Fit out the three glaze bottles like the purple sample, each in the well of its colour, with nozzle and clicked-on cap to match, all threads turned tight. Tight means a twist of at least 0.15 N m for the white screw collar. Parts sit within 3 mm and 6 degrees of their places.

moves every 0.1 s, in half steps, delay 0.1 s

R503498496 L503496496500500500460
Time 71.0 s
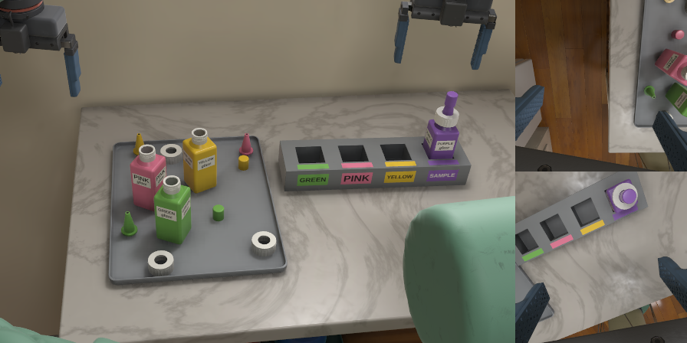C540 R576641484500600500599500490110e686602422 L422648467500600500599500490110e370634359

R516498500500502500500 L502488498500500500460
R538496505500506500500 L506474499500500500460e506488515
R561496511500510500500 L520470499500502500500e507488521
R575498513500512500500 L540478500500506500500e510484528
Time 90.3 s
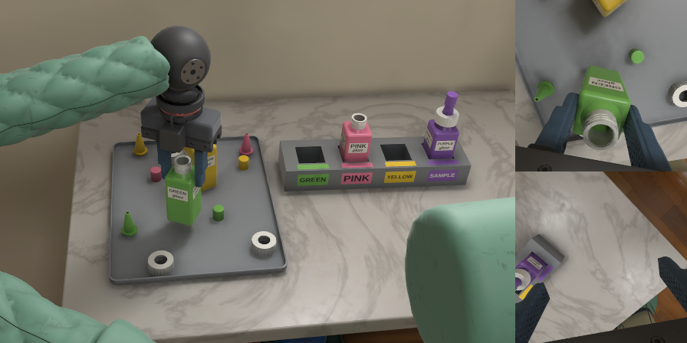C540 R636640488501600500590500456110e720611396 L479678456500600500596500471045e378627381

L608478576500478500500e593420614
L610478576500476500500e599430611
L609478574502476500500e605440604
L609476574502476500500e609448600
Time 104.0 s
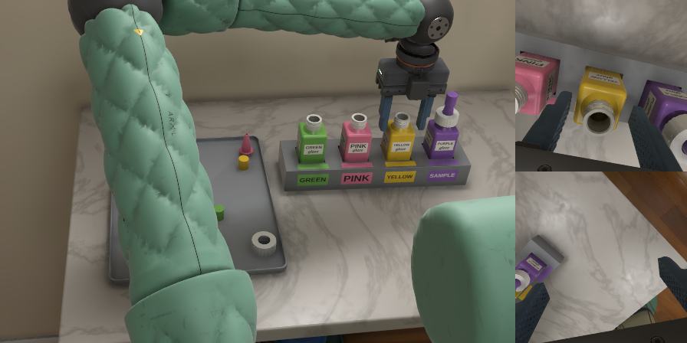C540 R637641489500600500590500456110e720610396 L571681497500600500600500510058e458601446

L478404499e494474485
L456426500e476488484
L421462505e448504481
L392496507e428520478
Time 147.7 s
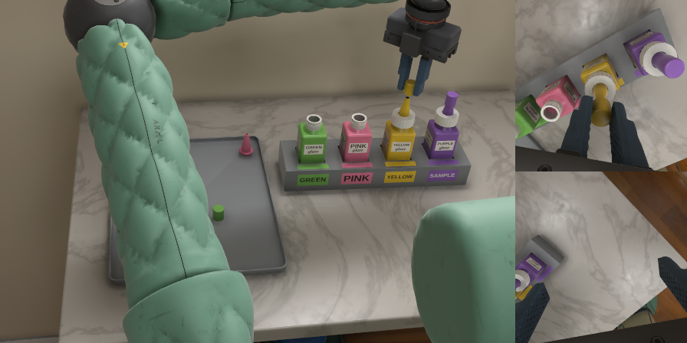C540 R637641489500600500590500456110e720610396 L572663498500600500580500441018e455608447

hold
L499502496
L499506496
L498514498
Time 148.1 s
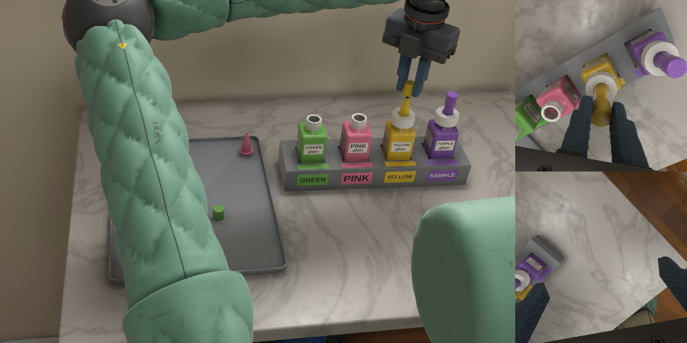C540 R637641489500600500590500456110e720610396 L571663497500600500580500441018e455608447

L498520498
L498522498
L498518498
L498516498
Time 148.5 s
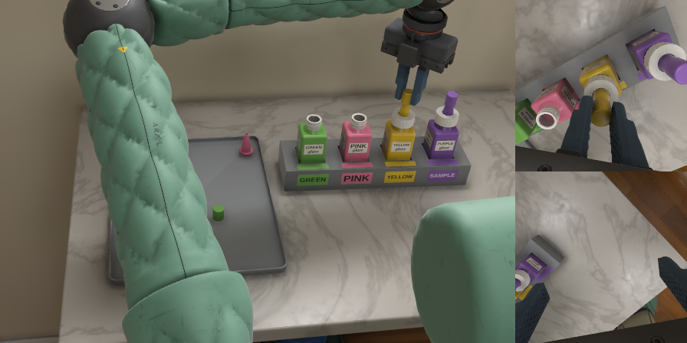C540 R637641489500600500590500456110e720610396 L571668497500600500580500441018e455610448

L498516498e507510507
L498520498
L498524498
L498524500500500500500
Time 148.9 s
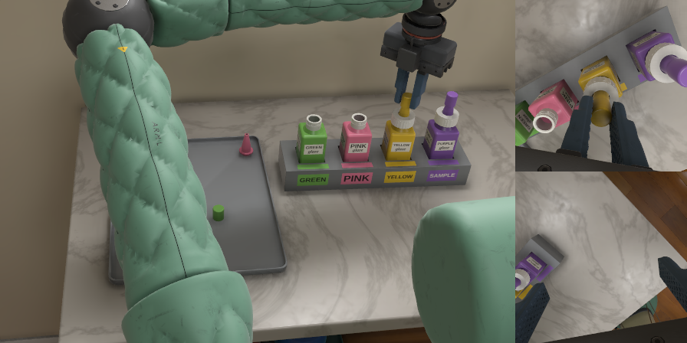C540 R637640488500600500590500456110e720610396 L572669497500600500581500441019e455611448

L498520500
L496510499
L496500497
L496492497
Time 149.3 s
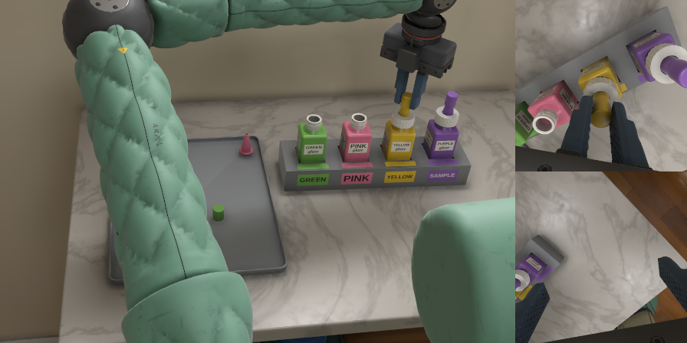C540 R637641489500600500590500456110e720611397 L572669497500600500581500441018e455611449

L496484497
L497482495
hold
hold
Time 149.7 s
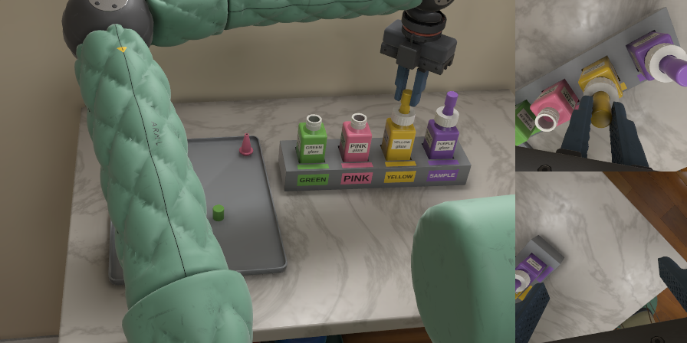C540 R637641489500600500590500456110e720610396 L571668497500600500581500441018e454611448

hold
hold
L498504498
L498510498
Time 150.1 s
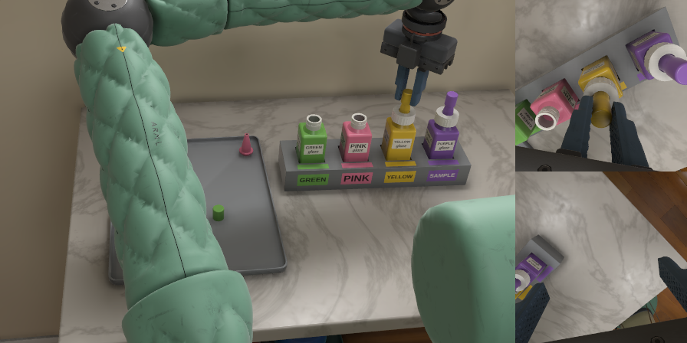C540 R637641489500600500590500456110e720610396 L571668497500600500581500441018e454610448

L496508497
hold
hold
L498498498500500502518
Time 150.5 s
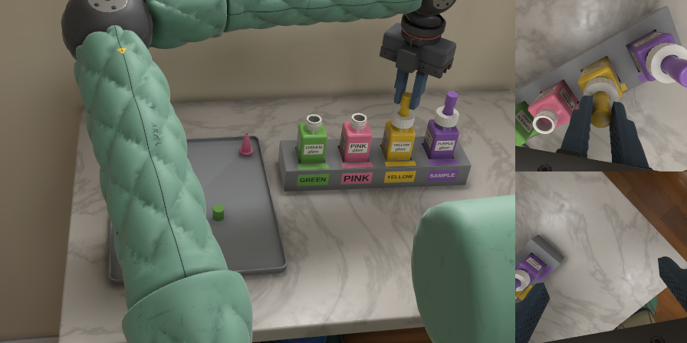C540 R637641488500600500590500456110e720610396 L571669497500600500581500441018e454611448

hold
hold
hold
L496494497
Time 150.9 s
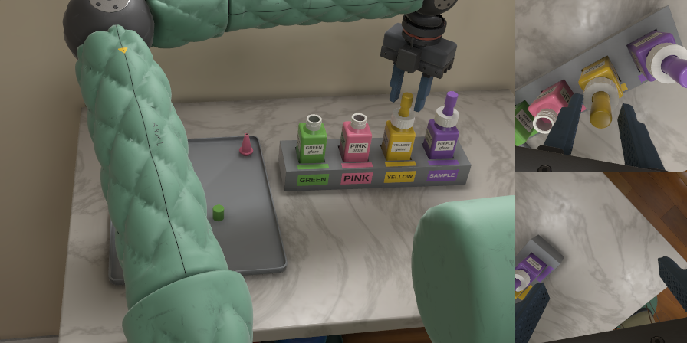C540 R637641489500600500590500456110e720610396 L571670497500600500581500441036e454611448

L498482498
L498466498
L494444499e509480495
L484430500
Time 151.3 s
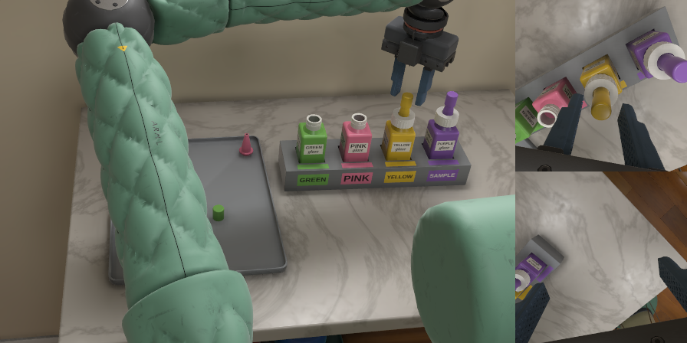C540 R637641489500600500590500456110e720610396 L571665497499600500581500441036e455610448

L461444503
L438474507
L410508511e442522484
L393532513e426534479
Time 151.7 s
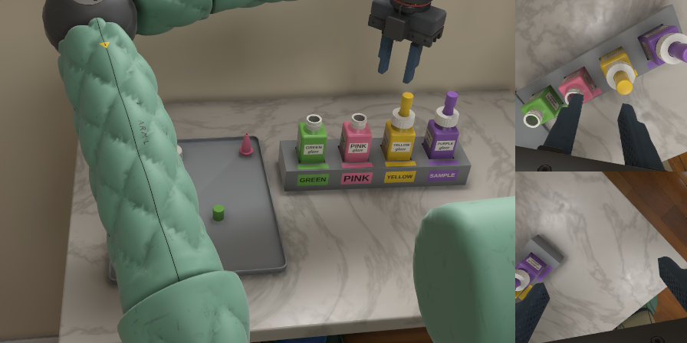C540 R637641488500600500590500456110e720610396 L562656499499600500580501441036e449606444

L387542514e422542477
L387544514e425544475
L387542512e427542472
L387540512500500500500e432542470
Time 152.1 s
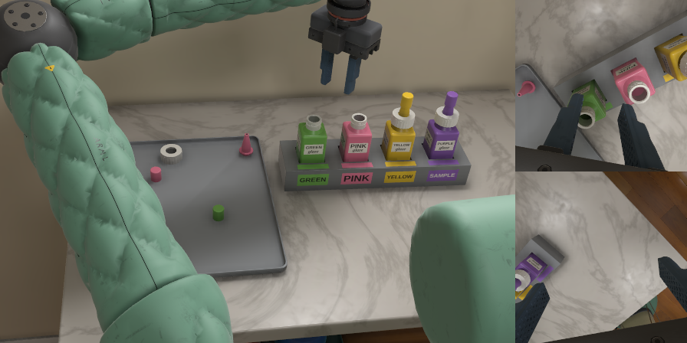C540 R637641489500600500590500456110e720610396 L538666502500600500580500441036e431613438

L383544514e432544466
L387546514e438544467
L397554514e446544470
L410562511e459542478
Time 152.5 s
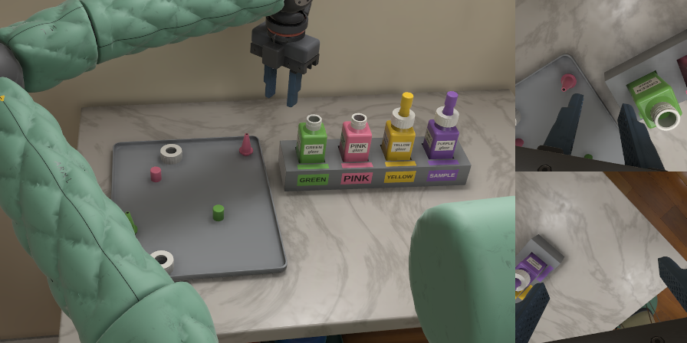C540 R637641488500600500590500456110e720611396 L514676505500600500580500441036e415621429

L438566507e473540488
L467562503e490534501
L488548500e501524508
L498528498
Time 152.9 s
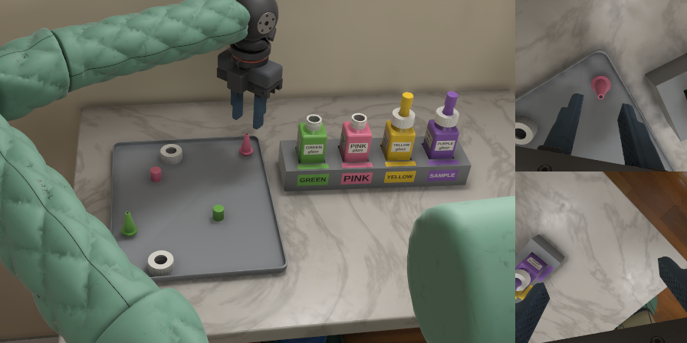C540 R637641489500600500590500456110e720611396 L502690507500600500580500441036e407629424

L501510496
hold
hold
hold
hold
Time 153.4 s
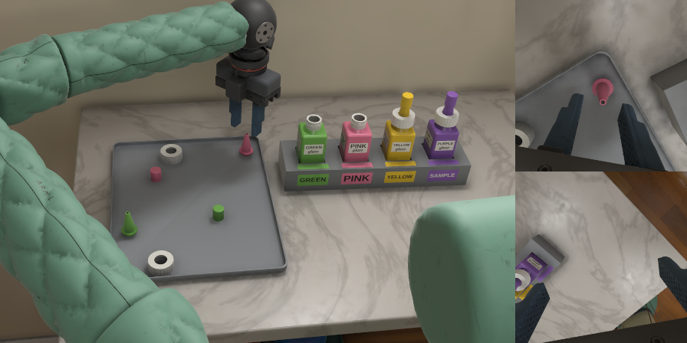C540 R637641489500600500590500456110e720610396 L502693507500600500581500441036e406630424

hold
L504496499
hold
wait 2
L502508498
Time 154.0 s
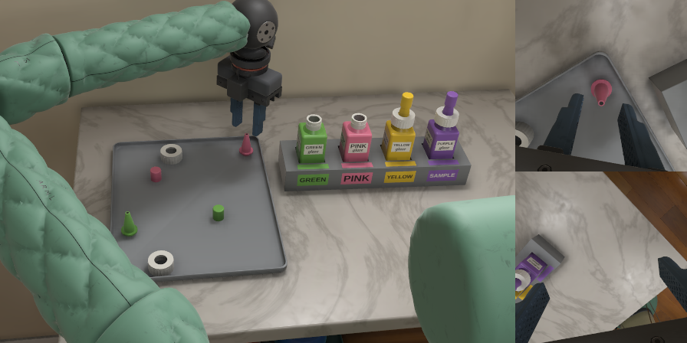C540 R637641489500600500590500456110e720610396 L503693507500600500581500441036e407630424

L503522496
L501540496
L498548498
L500538498
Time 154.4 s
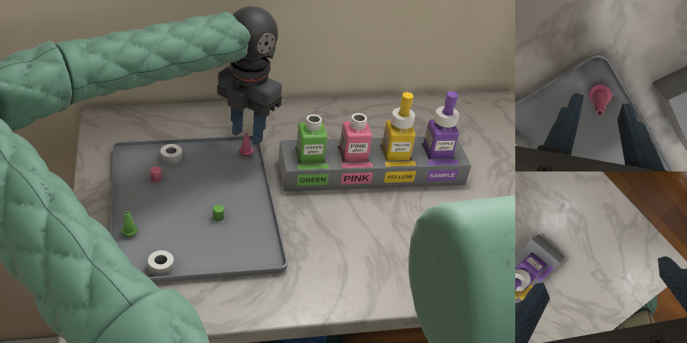C540 R637641489500600500590500456110e720610396 L503699507500600500581500441036e407632425

L500522498
L500508498
hold
hold
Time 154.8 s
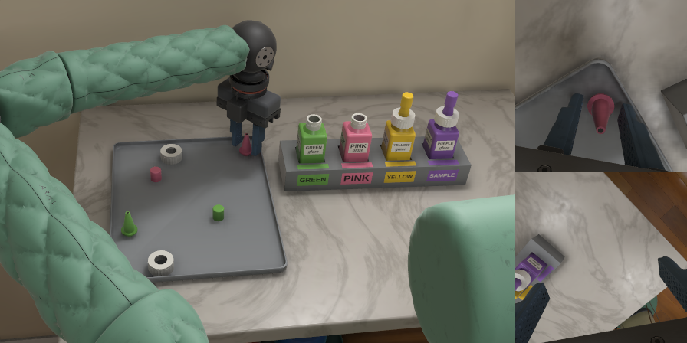C540 R637641489500600500590500456110e720610396 L503704507500600500581500441036e406635425

L500496498500500500479
hold
hold
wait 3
L502494498
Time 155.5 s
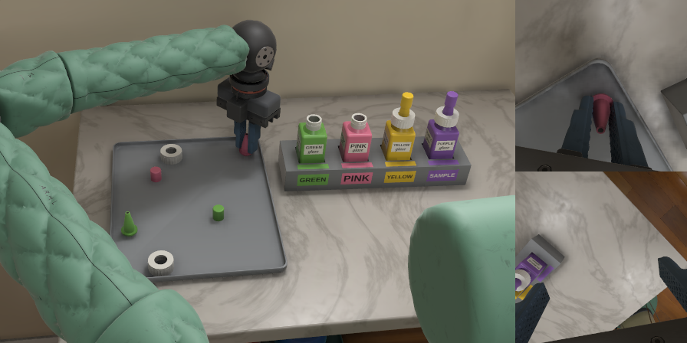C540 R637641489500600500590500456110e720610396 L503704507500600500581500441017e406635425

L502482498e513490510
L502462498
L507428497
L515400494
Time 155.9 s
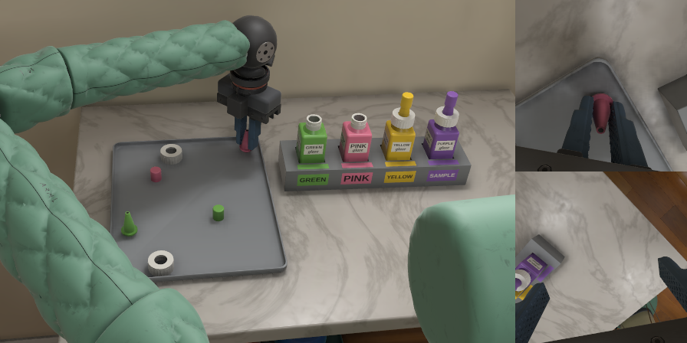C540 R637641489500600500590500456110e720610396 L503701507500600500581500441017e407633425

L536390489e528456514
L559394484e547450527
L588404478e559452537
L605426474e570462546
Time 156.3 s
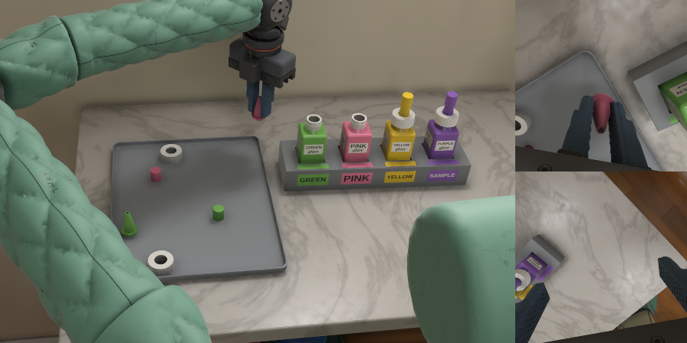C540 R636640488500600500590500456110e720610396 L510679505500600500580500441017e411624426

L615444472e578466549
L615456472e582470550
L611464471e582474546
L601470474e577478541
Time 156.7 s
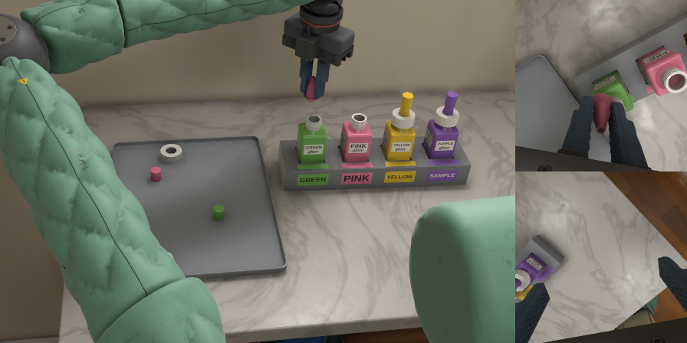C540 R637641489500600500590500456110e720610396 L533667500500600500581500441017e425615434

L578494479e562494535
L553518485e544506528
L523532491
L507526497
